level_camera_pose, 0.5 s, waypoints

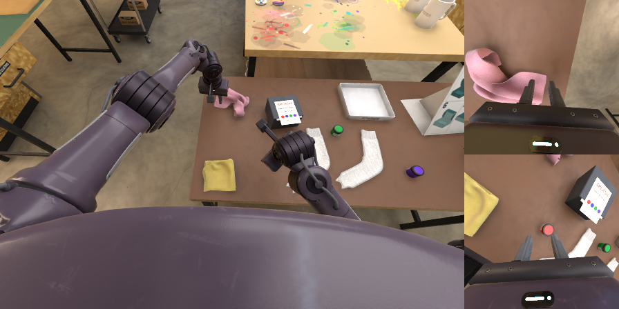R 137 546 280, 2 91 42, 68 -32 66, 38. L -70 627 579, 1 98 18, -99 -2 14, 28. Base. Camera 657, 0 89 45, 100 0 0
R534637320502591542568468566038 L483657395501598518401498514028 B500500500

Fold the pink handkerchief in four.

L482661395501599516401498514029
